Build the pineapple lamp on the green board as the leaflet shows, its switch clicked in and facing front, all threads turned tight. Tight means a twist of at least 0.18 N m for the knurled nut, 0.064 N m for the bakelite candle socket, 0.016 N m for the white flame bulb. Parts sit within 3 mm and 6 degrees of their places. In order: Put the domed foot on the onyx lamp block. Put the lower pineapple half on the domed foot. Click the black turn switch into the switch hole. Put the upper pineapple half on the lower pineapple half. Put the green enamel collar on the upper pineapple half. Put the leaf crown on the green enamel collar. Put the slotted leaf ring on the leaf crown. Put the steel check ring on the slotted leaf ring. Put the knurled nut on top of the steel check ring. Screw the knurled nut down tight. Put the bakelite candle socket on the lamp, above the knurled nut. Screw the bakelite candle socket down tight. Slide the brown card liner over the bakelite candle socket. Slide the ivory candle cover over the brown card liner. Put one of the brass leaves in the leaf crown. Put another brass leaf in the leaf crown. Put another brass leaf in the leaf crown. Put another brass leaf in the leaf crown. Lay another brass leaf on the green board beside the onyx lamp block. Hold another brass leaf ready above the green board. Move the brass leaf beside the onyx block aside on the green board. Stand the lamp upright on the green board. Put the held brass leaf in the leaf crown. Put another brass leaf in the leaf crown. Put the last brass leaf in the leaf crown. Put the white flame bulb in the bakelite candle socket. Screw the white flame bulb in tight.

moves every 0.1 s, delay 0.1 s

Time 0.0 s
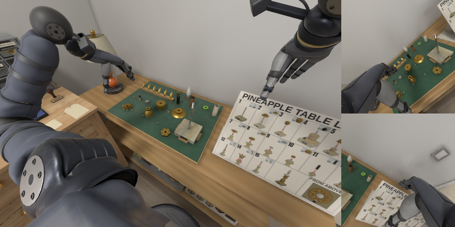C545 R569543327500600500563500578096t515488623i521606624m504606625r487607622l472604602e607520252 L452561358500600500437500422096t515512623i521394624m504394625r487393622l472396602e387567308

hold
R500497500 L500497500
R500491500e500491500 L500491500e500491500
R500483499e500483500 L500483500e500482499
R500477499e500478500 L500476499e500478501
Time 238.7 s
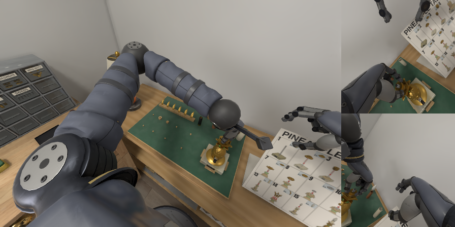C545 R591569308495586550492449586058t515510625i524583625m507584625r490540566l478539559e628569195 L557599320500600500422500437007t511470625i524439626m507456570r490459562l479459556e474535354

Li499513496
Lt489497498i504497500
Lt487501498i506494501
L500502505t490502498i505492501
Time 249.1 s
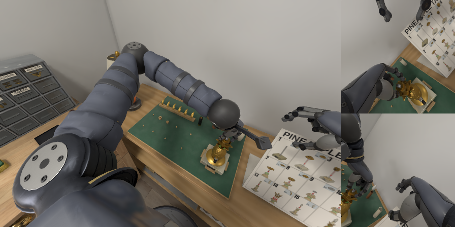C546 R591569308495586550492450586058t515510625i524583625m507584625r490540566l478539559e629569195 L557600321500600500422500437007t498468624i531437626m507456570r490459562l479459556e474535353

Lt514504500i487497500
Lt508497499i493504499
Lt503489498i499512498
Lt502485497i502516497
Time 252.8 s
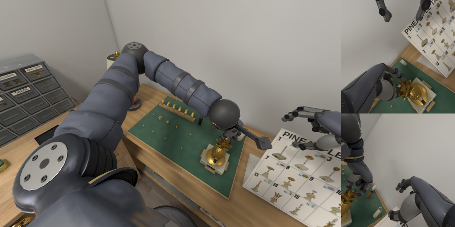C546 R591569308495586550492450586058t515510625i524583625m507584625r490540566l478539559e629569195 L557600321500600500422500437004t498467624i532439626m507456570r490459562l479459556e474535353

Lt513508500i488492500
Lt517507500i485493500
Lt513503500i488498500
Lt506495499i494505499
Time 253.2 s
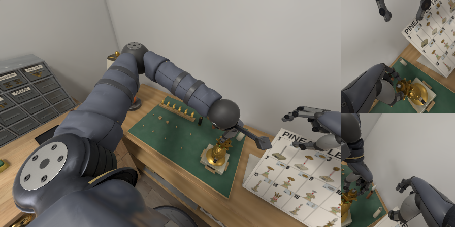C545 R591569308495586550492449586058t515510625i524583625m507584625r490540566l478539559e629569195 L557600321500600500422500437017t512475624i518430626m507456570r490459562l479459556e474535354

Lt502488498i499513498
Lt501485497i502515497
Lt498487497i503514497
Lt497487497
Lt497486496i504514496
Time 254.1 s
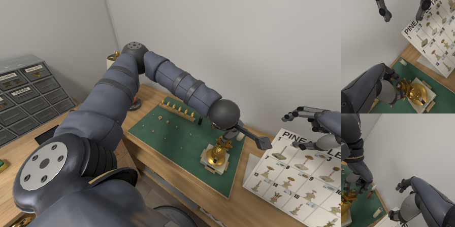C545 R591569308495586550492449586058t515510625i524583625m507584625r490540566l478539559e629569195 L557600321500600500422500437010t513471625i520435626m507456570r490459562l479459556e474535354

Lt496482497i502515496
Lt497482497i499514496
Lt489497499i504499501
Lt488500498i506494501
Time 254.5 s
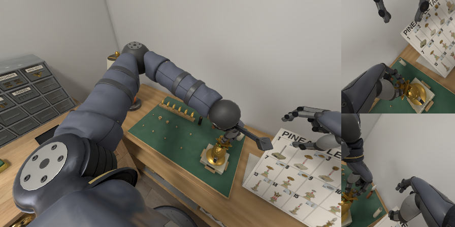C545 R591569308495586550492449586058t515510625i524583625m507584625r490540566l478539559e629569196 L557599320500600500422500438001t509466626i527444624m507456570r490459562l479459556e474535354

Lt490501498i505493501
Lt500504499i499492500
Lt509508500i491491500
Lt515509500i485492500
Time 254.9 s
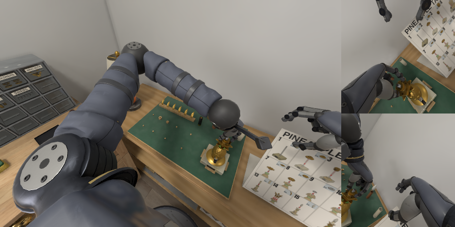C546 R591569308495586550492450586058t515510625i524583625m507584625r490540566l478539559e629569195 L557600321500600500422500437006t498468624i531437626m507456570r490459562l479459556e474535353

Lt515506500i486495500
Lt509499499i492503499
Lt504490498i498510498
Lt501484497i501515497
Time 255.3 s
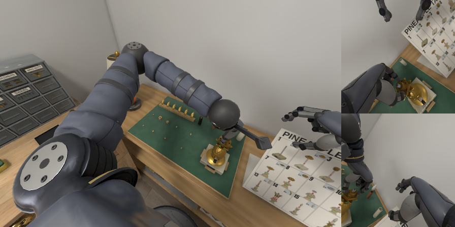C545 R591569308495586550492450586058t515510625i524583625m507584625r490540566l478539559e629569195 L557600321500600500422500437017t515475624i515430625m507456570r490459562l479459556e474535354

Lt498486497i502514497
Li503514497
Lt497487497
Lt496486497i504514497
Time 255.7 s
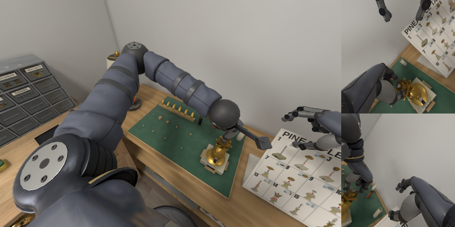C545 R591569308495586550492449586058t515510625i524583625m507584625r490540566l478539559e629569195 L557600321500600500422500437011t515471624i516434625m507456570r490459562l479459556e474535354

Lt496485497i505515496
Lt495483497i505515496
Lt495482497i504516496
Li502516496
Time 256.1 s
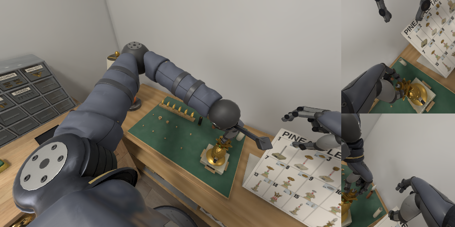C545 R591569308495586550492449586058t515510625i524583625m507584625r490540566l478539559e629569195 L557600321500600500422500437008t512470625i523437626m507456570r490459562l479459556e474535354

Lt496482496i500515496
Lt490496498i504500500
Lt488499499i505496501
Lt489501499i506494501
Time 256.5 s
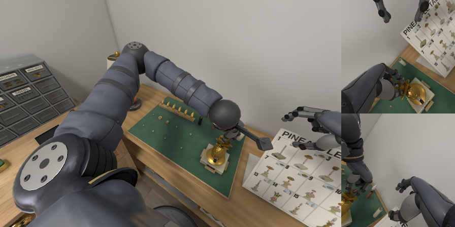C545 R591569308495586550492449586058t515510625i524583625m507584625r490540566l478539559e629569195 L557600320500600500422500438002t505467625i528443625m507456570r490459562l479459556e474535354

L500501503t497502499i501494500
Lt506506500i494492500
Lt514508500i487491500
Lt516507500i484494500
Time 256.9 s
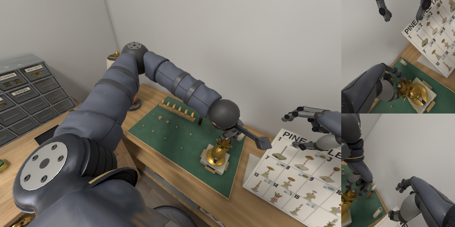C545 R591569308495586550492450586058t515510625i524583625m507584625r490540566l478539559e629569195 L557600321500600500422500437011t502471625i528434626m507456570r490459562l479459556e474536354

Lt512502499i489500500
Lt506494498i496507499
Lt502487498i501514498
Lt501485497i502515497
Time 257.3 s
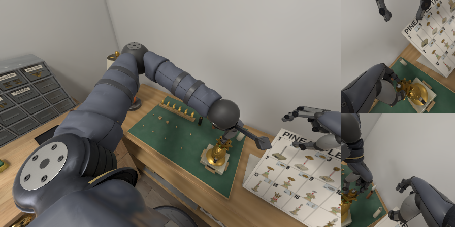C545 R591569308495586550492450586058t515510625i524583625m507584625r490540566l478539559e629569195 L557600321500600500422500437013t516472624i515433626m507456570r490459562l479459556e474536354

Lt497487497i502514497
Lt497487497i503514496
Lt496486497i504514496
Lt496485497i505515496
Lt495484497i505515496
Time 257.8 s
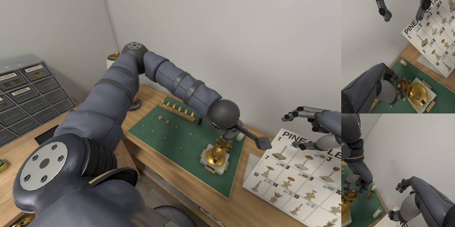C545 R591569308495586550492449586058t515510625i524583625m507584625r490540566l478539559e629569195 L557600321500600500422500437011t515471625i517434626m507456570r490459562l479459556e474536354

Lt494483497i504516496
Lt495482497i502516496
Li501515496
Lt497482496i499513496
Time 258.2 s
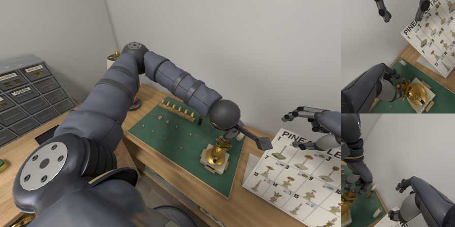C545 R591569308495586550492449586058t515510625i524583625m507584625r490540566l478539559e628569195 L557600320500600500422500438006t511469626i525439626m507456570r490459562l479459556e474535354

Lt489497498i505498500
Lt487501499i506494501
Lt490503499i505493501
Lt501505499i498492500
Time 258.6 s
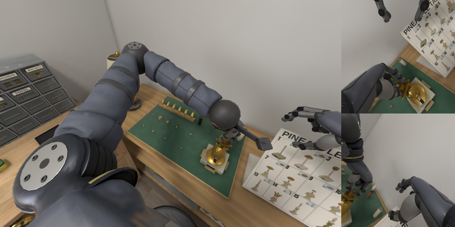C545 R591569308495586550492449586058t515510625i524583625m507584625r490540566l478539559e629569195 L557600321500600500422500437004t501468625i530441625m507456570r490459562l479459556e474535354

Lt511507500i489491500
Lt516508499i484492500
Lt514504499i487497500
Lt508497499i493504500
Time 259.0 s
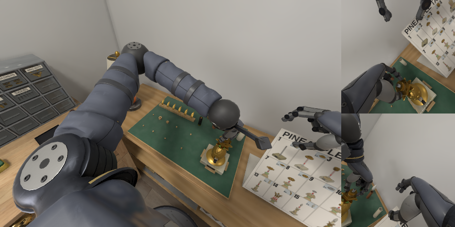C545 R591569308495586550492449586058t515510625i524583625m507584625r490540566l478539559e629569195 L557600321500600500422500437015t508474625i522430626m507456570r490459562l479459556e474536354

Lt503489498i499512498
Lt501485497i501516497
Lt498486497i502514497
Lt497487497i503514496
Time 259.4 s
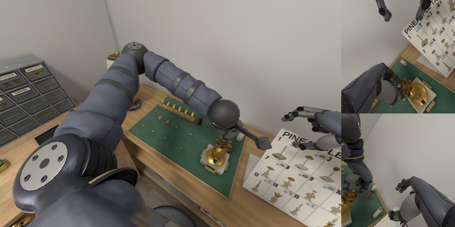C545 R591569308495586550492450586058t515510625i524583625m507584625r490540566l478539559e629569195 L557600321500600500422500437011t515471624i515434626m507456570r490459562l479459556e474536354

Lt497487497i504514496
Lt497486497i505515496
Lt496484497i505515496
Lt495483497i504516496
Lt495482497i503516496
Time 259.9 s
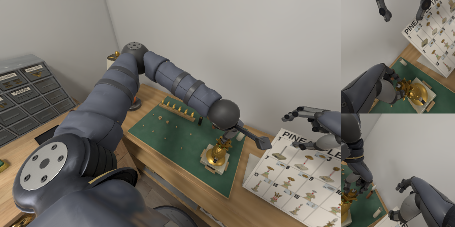C545 R591569308495586550492449586058t515510625i524583625m507584625r490540566l478539559e629569195 L557600321500600500422500437010t514471625i520435626m507456570r490459562l479459556e474535354

Lt495482497i501516496
hold
Lt490496498i504500500
Lt488500498i506496500
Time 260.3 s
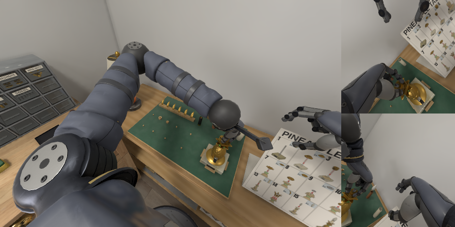C545 R591569308495586550492449586058t515510625i524583625m507584625r490540566l478539559e629569196 L557600320500600500422500438002t509467626i527443625m507456570r490459562l479459556e474535354

Li506495500
Lt498503499i500494500
Lt507507500i492492500
Lt515509500i486492500
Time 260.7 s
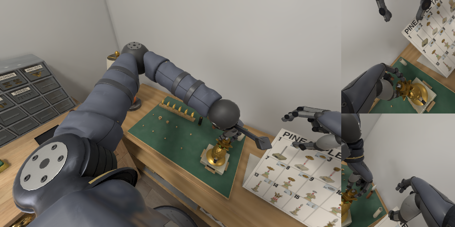C546 R591569308495586550492450586058t515510625i524583625m507584625r490540566l478539559e629569195 L557600321500600500422500437005t498468624i532438625m507456570r490459562l479459556e474535353

Lt516506500i485494500
Lt511500500i491500500
Lt505492499i497508499
Lt501485498i501515498
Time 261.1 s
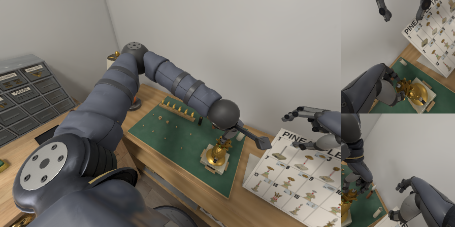C545 R591569308495586550492450586058t515510625i524583625m507584625r490540566l478539559e629569195 L557600321500600500422500437017t515475624i515430625m507456570r490459562l479459556e474536354

Lt498486497i502515497
Lt497487497
Lt497487496i503514496
Lt496486496i504514496
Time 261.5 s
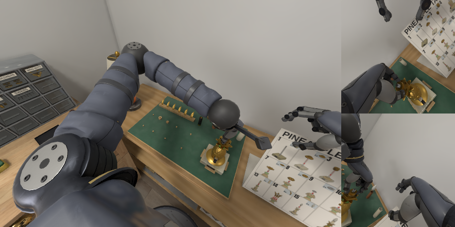C545 R591569308495586550492449586058t515510625i524583625m507584625r490540566l478539559e629569195 L557600321500600500422500437011t515471625i515434626m507456570r490459562l479459556e474536354

Lt496485496i505515496
Lt495484497i505515496
Lt494483497i504516496
Lt495482497i502516496
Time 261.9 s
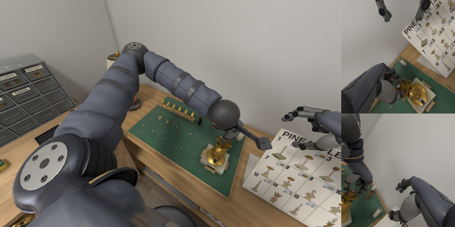C545 R591569308495586550492449586058t515510625i524583625m507584625r490540566l478539559e628569195 L557600321500600500422500437009t512470625i523436626m507456570r490459562l479459556e474536354

Lt496482497i500515496
Lt490495499i504501500
Lt489498499i505497501
Lt488500498i506495501
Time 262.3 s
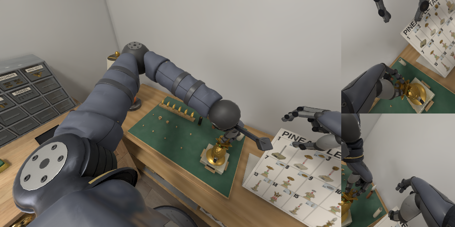C545 R591569308495586550492449586058t515510625i524583625m507584625r490540566l478539559e629569195 L557600320500600500422500437004t505468626i528442625m507456570r490459562l479459556e474535354

Lt496501499i502495500
Lt504506500i495493500
Lt513509500i488491500
Lt517507500i485493500
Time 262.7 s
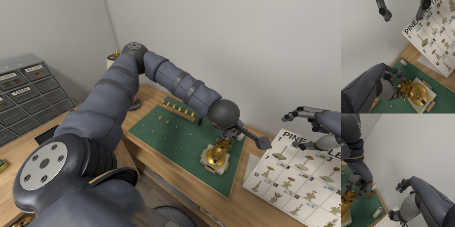C545 R591569308495586550492450586058t515510625i524583625m507584625r490540566l478539559e629569195 L557600321500600500422500437010t501470625i528435626m507456570r490459562l479459556e474536354

Lt513503499i488498500
Lt507495499i495506499
Lt502488498i500513498
Lt501485497i502516497
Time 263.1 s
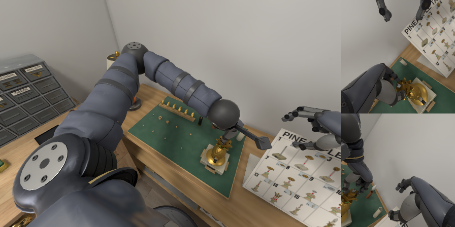C545 R591569308495586550492450586058t515510625i524583625m507584625r490540566l478539559e629569195 L557600321500600500422500437013t516473624i515433626m507456570r490459562l479459556e474536354

Lt498487497
Lt497487496i503514496
Lt496486497
Lt496485497i504515496
Lt495484497i505515496
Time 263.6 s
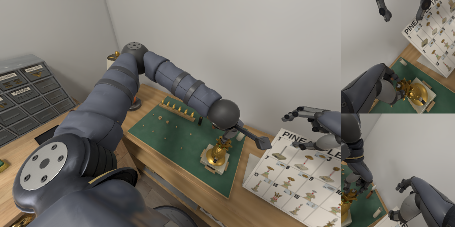C545 R591569308495586550492450586058t515510625i524583625m507584625r490540566l478539559e629569195 L557600321500600500422500437011t515471624i516434626m507456570r490459562l479459556e474535354

Lt495483497i505516496
Lt495482497i504516496
Lt496482497i501515496
Li499514496
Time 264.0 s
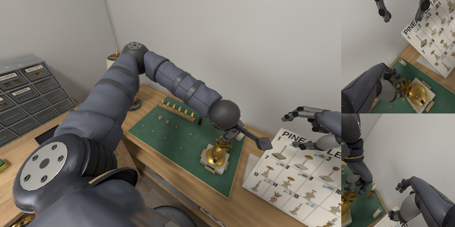C545 R591569308495586550492449586058t515510625i524583625m507584625r490540566l478539559e628569195 L557600320500600500422500437006t511469626i525439626m507456570r490459562l479459556e474535354

Lt489497498i503498500
L500502505t487500498i505494501
Lt489502498
Lt500504499i500493500
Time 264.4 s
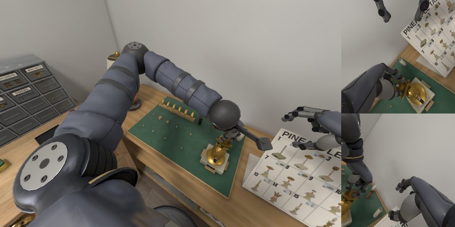C545 R591569308495586550492449586058t515510625i524583625m507584625r490540566l478539559e629569196 L557600320500600500422500438002t505467626i528444625m507456570r490459562l479459556e474535354

Lt509508500i491492500
Lt515508500i485492500
Lt515506500i486495500
Lt509498499i492502499
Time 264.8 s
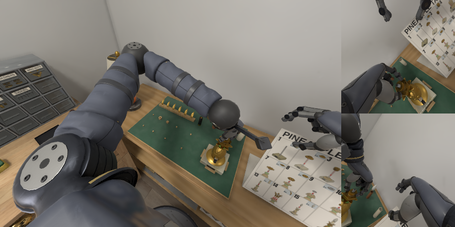C545 R591569308495586550492449586058t515510625i524583625m507584625r490540566l478539559e629569195 L557600321500600500422500437015t507474625i523431626m507456570r490459562l479459556e474536354

Lt504490498i498510498
Lt501485497i501515497
Lt498486497i502515497
Li503514497
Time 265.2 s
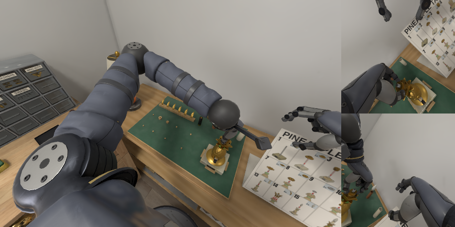C545 R591569308495586550492450586058t515510625i524583625m507584625r490540566l478539559e629569195 L557600321500600500422500437011t516471624i515434625m507456570r490459562l479459556e474536354

Lt497487497
Lt497486497i505514496
Lt496485497i505515496
Lt495484497i505515496
Lt495483497i503516496
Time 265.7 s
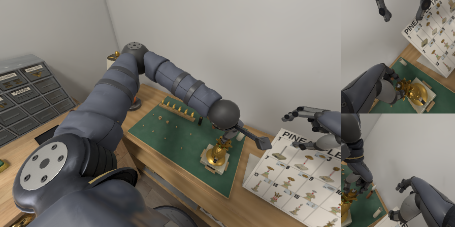C545 R591569308495586550492449586058t515510625i524583625m507584625r490540566l478539559e629569195 L557600321500600500422500437010t514471625i520435626m507456570r490459562l479459556e474536354

Lt495482497i501516496
Li500514496
Lt490496499i504500501
Lt488499499i505496501
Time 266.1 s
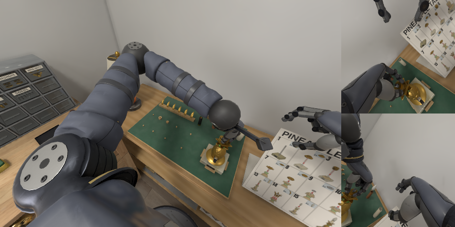C545 R591569308495586550492449586058t515510625i524583625m507584625r490540566l478539559e629569196 L557600320500600500422500438002t509467626i526443625m507456570r490459562l479459556e474535354

Lt489500499i506494501
Lt497502499i501494500
Lt506506500i494492500
Lt514509500i487491500
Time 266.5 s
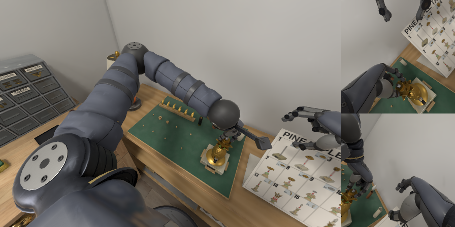C546 R591569308495586550492450586058t515510625i524583625m507584625r490540566l478539559e629569195 L557600321500600500422500437005t498467625i532438626m507456570r490459562l479459556e474536353

Lt517507500i485494500
Lt512502499i490499500
Lt506493498i496507499
Lt501486497i500514497
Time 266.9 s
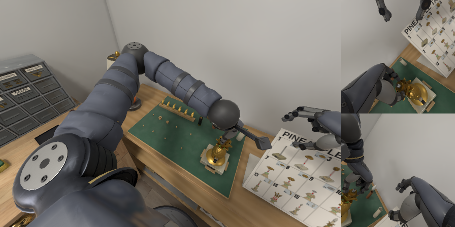C545 R591569308495586550492450586058t515510625i524583625m507584625r490540566l478539559e629569195 L557600321500600500422500437017t515475625i516430626m507456570r490459562l479459556e474536354

Lt501485497i502515497
Lt497487497i502514497
Lt497487497i503514497
Lt496486497i503514496
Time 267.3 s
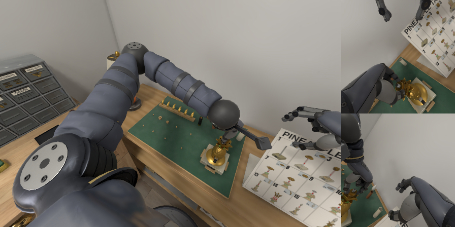C545 R591569308495586550492449586058t515510625i524583625m507584625r490540566l478539559e629569195 L557600321500600500422500437011t515471624i516434626m507456570r490459562l479459556e474536354

Lt496485497i505515496
Lt495484497i505515496
Lt495483497i505516496
Lt495482497i502516496
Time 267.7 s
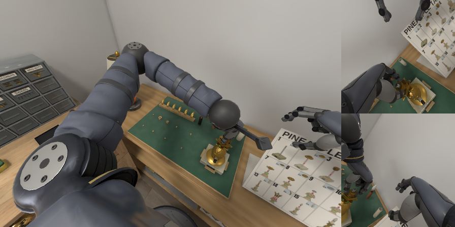C545 R591569308495586550492449586058t515510625i524583625m507584625r490540566l478539559e629569195 L557600321500600500422500437009t512470625i522436626m507456570r490459562l479459556e474536354

Li500515496
Lt497483496
Lt497490498i500505498
Lt491497498i503498500
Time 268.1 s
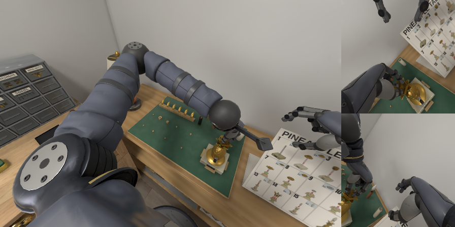C545 R591569308495586550492449586058t515510625i524583625m507584625r490540566l478539559e629569196 L557600320500600500422500438000t509465626i527445625m507456570r490459562l479459556e474535354

Lt487502498i506493501
Lt490503498i504492501
Lt501505500i498491501
Lt511508500i490491500
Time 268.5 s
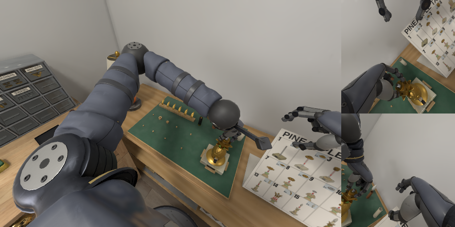C546 R591569308495586550492450586058t515510625i524583625m507584625r490540566l478539559e629569195 L557600321500600500422500437006t498468624i532438625m507456570r490459562l479459556e474535353

Lt515507500i486493500
Lt499499500i501501500
Lt501500500i499500500m500500502r500500501l500500501
Lt506502500i496499500m499501505r500502503l500502503
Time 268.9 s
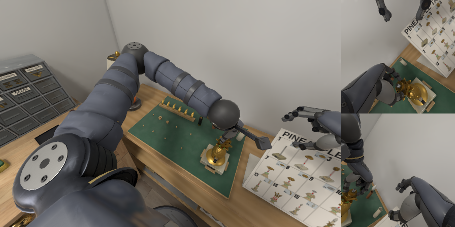C545 R591569308495586550492449586058t515510625i524583625m507584625r490540566l478539559e629569195 L557600321500600500422500437015t507474625i524432626m507456570r490459562l479459556e474536354

Li492497500
Lt506492500i494501500r500500503l500501503
Lt501493500i497504500
Lt500493500i498506500
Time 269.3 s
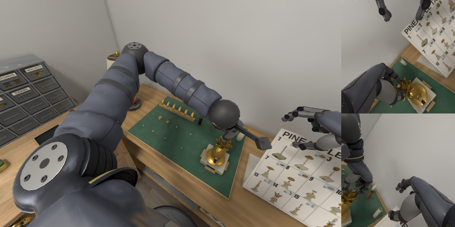C545 R591569308495586550492449586058t515510625i524583625m507584625r490540566l478539559e629569195 L557600321500600500422500437013t515472625i516431626m506457574r490460565l478461559e474536354

Lt500500499i500507499
Lt500493498i500505498m500500499l501500499
Lt501488497i501509497m500500497r500500498l501500498
Lt501484496i501511497r500500497l501500497
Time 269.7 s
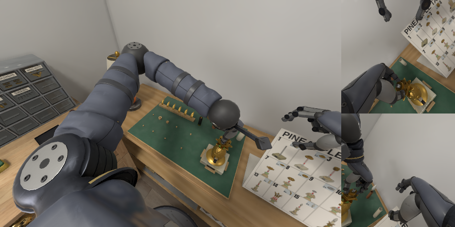C545 R591569308495586550492450586058t515510625i524583625m507584625r490540566l478539559e628569195 L557600321500600500422500437012t515472625i515434625m506457574r490460566l479461559e474536354

Lm500500497r500500497
Lm500500497r500500497l501500497
Lt501486496i502512497m500500497r500500497
Lm500500497r500500497l500500498
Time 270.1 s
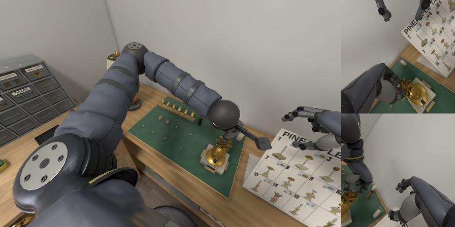C545 R591569308495586550492449586058t515510625i524583625m507584625r490540566l478539559e629569195 L557600321500600500422500437010t515471625i515433625m506457570r490460562l479461556e474536354

Lm500500497r500500497l500500498
hold
Lm500500497r500499497l500499498
hold
hold
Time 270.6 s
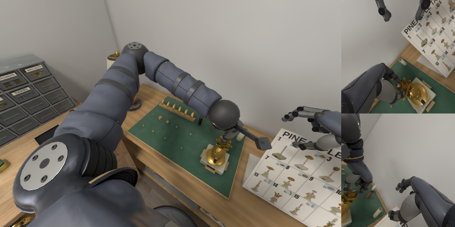C545 R591569308495586550492449586058t515510625i524583625m507584625r490540566l478539559e629569195 L557600321500600500422500437010t515470625i515433626m506457566r490460558l479461553e474536354

Lm500499498r499499499l500499499
hold
hold
Lm500499499r500499499l500499499
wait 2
Lt501494499i501506499m500501502r500501501l500501501
Lt500504500i500496500r500501503l500501502
Lt500505500i500495500m500501503l501501503
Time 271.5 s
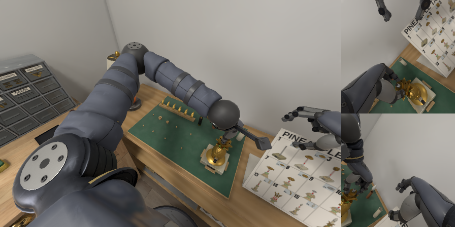C545 R591569308495586550492449586058t515510625i524583625m507584625r490540566l478539559e629569195 L557600321500600500422500437011t515471625i515433626m506455563r490458556l478458551e474536354

Li499496500m500500503r500500503
Lt501501500l501500502
Lt502500500m500500502r500500502
Lt502499500i500501500l500500501
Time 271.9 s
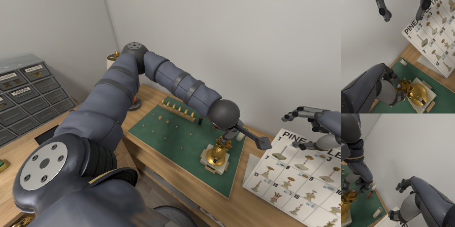C545 R591569308495586550492450586058t515510625i524583625m507584625r490540566l478539559e629569195 L557600321500600500422500437018t516475625i515429626m506456567r490459560l479459555e474536354

Lt501494499i500506499m500500502
Lt500487498i501513498l500500501
Lt500484497i502516497r500501501
Lt497486497i502514497
Li503514497
